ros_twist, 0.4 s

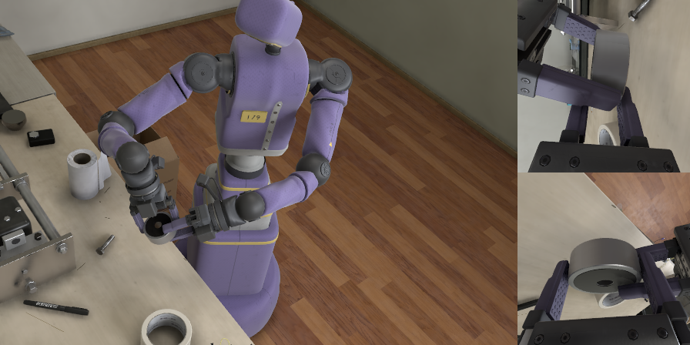R 387 -258 115, 19 34 -92, 8 93 36, 67. L 410 -234 116, 9 -92 -38, -14 36 -92, 26. Camera 1186 -302 1063, -70 21 -69, 13 98 16

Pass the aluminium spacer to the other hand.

right_twist: {linear: {x: -0.010, y: -0.007, z: 0.021}, angular: {x: 0.00, y: 0.00, z: 0.00}}
right_gripper: {position: 0.068}
left_twist: {linear: {x: 0.000, y: 0.000, z: 0.000}, angular: {x: 0.00, y: 0.00, z: 0.00}}
left_gripper: {position: 0.000}
